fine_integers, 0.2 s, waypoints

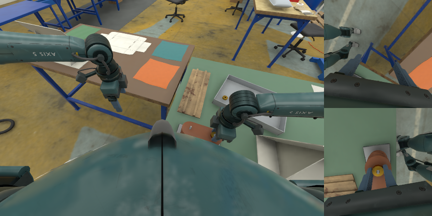R 299 -216 945, 0 1 -100, -97 25 0, 28. L 414 166 1034, 0 0 -100, 100 4 0, 86. Base. Head 0 55. Camera 101 0 1420, 57 0 -82, 0 -100 0
29943,-21633,94542,-19188,24857,87,2812,41376,16620,103395,21759,22619,29,8632,0,0,0,12,9604

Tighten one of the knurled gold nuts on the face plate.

29974,-21595,94559,-19218,24808,64,5,41389,16615,103354,21762,22621,24,8632,1,-3,-2,12,9591
